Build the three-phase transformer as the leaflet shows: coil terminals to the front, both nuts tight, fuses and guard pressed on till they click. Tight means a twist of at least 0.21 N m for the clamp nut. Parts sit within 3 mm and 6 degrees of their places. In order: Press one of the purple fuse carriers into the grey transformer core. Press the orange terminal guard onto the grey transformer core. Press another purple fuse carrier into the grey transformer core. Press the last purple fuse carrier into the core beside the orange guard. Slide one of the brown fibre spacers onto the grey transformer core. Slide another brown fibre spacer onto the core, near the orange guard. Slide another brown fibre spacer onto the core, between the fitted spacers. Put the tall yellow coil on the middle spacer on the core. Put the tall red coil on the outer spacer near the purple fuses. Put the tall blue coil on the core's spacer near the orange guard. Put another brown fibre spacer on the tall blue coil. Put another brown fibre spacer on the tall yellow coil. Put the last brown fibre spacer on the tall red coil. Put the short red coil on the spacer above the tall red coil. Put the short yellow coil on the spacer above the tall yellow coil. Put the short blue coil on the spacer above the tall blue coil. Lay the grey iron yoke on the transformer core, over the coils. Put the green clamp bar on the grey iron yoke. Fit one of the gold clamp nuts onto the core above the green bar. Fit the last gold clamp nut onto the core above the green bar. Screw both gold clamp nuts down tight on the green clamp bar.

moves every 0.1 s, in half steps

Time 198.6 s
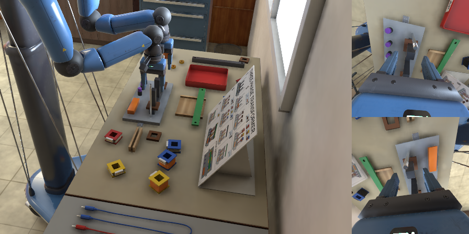C538 R484692544500600499401501517064e415643504 L491690586500600500599500484064e413645602

R528474492500502500500 L504498487
R550484482500504500500 L509494475500498500500
R568488464501508501500 L516490456500490500500
R578490445500512500500 L524490439500480500500
R568496427500514500500 L526490421500468500500
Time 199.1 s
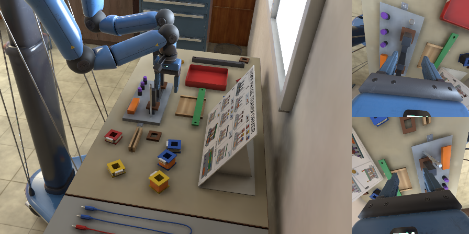C538 R500688535500600500403500524064e425641506 L495688575501600500600499495064e419645601

R551500410500514500500 L523490407500458500500
R532504398499516499500 L516492400500450500500
R515508393499520499500 L509498398497442500504
R499512391499520499500 L502506397497438500500
R492516392499520499510 L498514398499436501500
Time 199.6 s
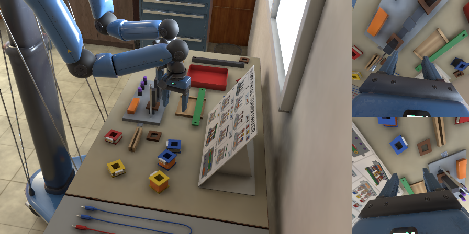C538 R506690506500600500409500540064e428641499 L498688547500600501589500546064e432644592

R485522394500520500500 L493520400500434500500
R482524394500522500500 L491526402499432499500
R479526394497522500500 L485536405497434500500
R478528395497520500500 L479544408497438500500
R478532398500518500500 L474550416499444499500
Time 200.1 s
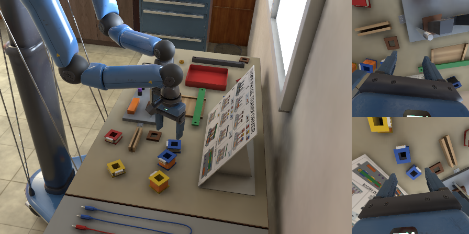C538 R501697477500600500418500558074e423642491 L494698521500600501546499589068e439640580

R475532398500518500500 L471554425499450499500
R475530398497518500500 L471554439499462501500
R478528401497514500500 L473548453499472501500
R482522411499510499500 L479536467497484500500
R485516422499508499500 L486524480497492500500
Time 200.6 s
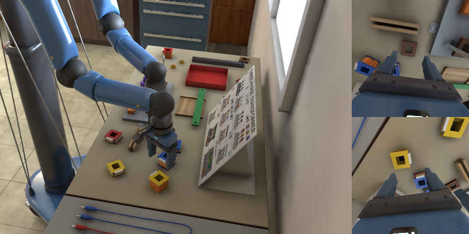C538 R495705450500600500427500568074e423642485 L488710507500600500520500598068e441636570

R490510442499506501500 L493512490
R495504463
R499500482
R500500494499500499500 L500500503
hold
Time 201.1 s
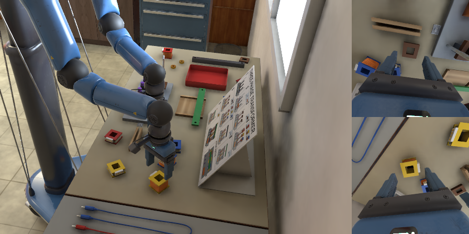C538 R495706443500600500428500570074e425641481 L487712506500600500519500598068e441636569

hold
L500510500
L500524500
L499538501
L497544500501502499500
